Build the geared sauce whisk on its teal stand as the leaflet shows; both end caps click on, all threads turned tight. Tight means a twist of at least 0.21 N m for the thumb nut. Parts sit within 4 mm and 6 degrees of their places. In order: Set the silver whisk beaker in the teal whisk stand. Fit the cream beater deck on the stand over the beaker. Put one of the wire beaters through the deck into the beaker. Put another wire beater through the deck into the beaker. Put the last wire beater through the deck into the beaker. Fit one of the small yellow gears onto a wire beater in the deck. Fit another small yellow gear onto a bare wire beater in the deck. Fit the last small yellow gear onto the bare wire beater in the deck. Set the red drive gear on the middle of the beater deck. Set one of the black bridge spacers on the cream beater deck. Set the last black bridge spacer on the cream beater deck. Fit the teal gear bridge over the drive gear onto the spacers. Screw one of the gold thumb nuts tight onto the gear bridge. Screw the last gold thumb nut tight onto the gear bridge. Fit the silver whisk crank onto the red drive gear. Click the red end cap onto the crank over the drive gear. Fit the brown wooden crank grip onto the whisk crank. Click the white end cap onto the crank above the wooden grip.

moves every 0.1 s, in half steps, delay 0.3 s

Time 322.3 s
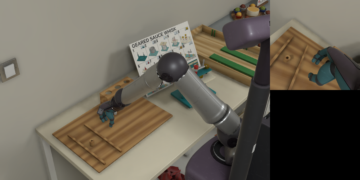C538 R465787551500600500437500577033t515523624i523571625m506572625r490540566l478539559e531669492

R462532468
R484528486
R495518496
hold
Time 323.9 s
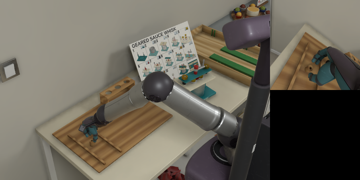C538 R450796539500600500436500577033t515523624i523571625m506572625r490540566l478539559e520681482

R498542506
R501540503501502503500
R502526501
hold
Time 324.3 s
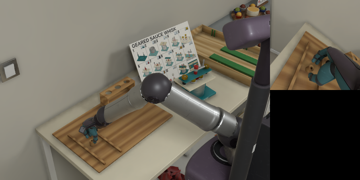C538 R449801540501600500436501577033t515523624i523571625m506572625r490540566l478539559e517685483

R502500501500500500500
hold
hold
Rt500504500i500495500m500495500
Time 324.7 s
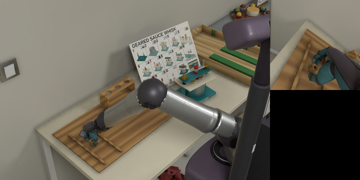C538 R449804540500600500437499577033t515523624i523571625m506572625r490540566l478539559e515688481

hold
Rt500504500i500495500m500495500
Rt500503500i500495500m500495500
Rt500503500i500495500m500495500
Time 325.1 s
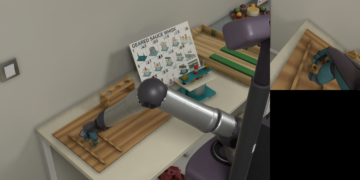C538 R449804540500600500437500577027t515525624i523567625m506568625r490540566l478539559e515688482

Rt500503500i500495500m500495500
Rt500504500i500495500m500495500
Rt500501500i500495500m500495500
Ri500499500m500499500
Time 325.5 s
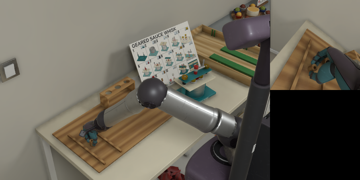C538 R449804540500600500437500577018t515529624i524562625m506562625r490540566l478539559e515688482

Rt500508498i499497498m500498498r500500499l501500499
Rt501516495i499495497m499496497r500500497l501500497
Rt502518494i499492497m499493496
R503496499t502516495r500500497l501500497
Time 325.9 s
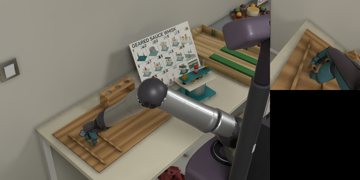C538 R449804540500600500437500577016t515529624i524560626m507560625r490540566l479539559e515687482

R504480501i498491497r500500497
R509464505r500500497l500500498
R534456524t500514496r500500497l500500498
R561458543500502500500
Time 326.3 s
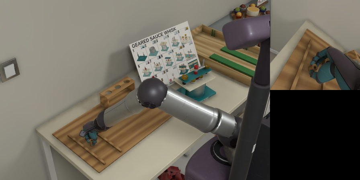C538 R449804540500600500437500577013t516532623i524559625m506560624r490540562l479539556e515687482

R587460562500504500500r500501497l500501498
R596460572500504500500
R601460576500504500500
R603460576500504500500r499501499l500501499
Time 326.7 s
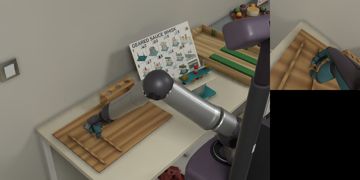C538 R456797545500600500437500578013t516532624i524559625m506560624r491540559l479539554e520681485

R603460576500504500500
R603460576498506499500
R603460576m500493498r500501499l500501499
R603460576500504500500
